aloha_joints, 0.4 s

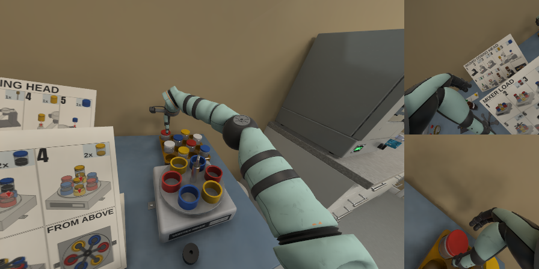R joints 116 52 -100 45 -109 68 -154, 785 -320 89, 0 0 -100, 93 -37 0, 62, tips 13 2 104, 18 76 105, 3 76 105. L joints 156 80 -73 83 160 -146 98, 457 266 455, 0 0 -100, -100 0 0, 81, tips 13 10 103, 18 -89 104, 3 -90 105. Torso joints 113. Base. Head -38 15. Camera 240 -57 416, 64 -59 -49, -58 -79 19
[2.726, 1.388, -1.279, 1.449, 2.789, -2.545, 1.718, 1.00, 0.013, 0.010, 0.103, 0.018, -0.089, 0.104, 0.003, -0.090, 0.105, 2.017, 0.904, -1.753, 0.778, -1.901, 1.185, -2.693, 0.76, 0.013, 0.002, 0.104, 0.018, 0.076, 0.105, 0.003, 0.076, 0.105, 0.113, 0.000, 0.000, 0.000, -0.662, 0.262]

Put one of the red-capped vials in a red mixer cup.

[2.727, 1.388, -1.280, 1.450, 2.789, -2.545, 1.719, 1.00, 0.013, 0.010, 0.103, 0.018, -0.089, 0.104, 0.003, -0.090, 0.105, 1.971, 0.905, -1.752, 0.820, -1.921, 1.126, -2.614, 0.55, 0.013, 0.011, 0.104, 0.018, 0.067, 0.105, 0.004, 0.068, 0.105, 0.113, 0.000, 0.000, 0.000, -0.661, 0.262]
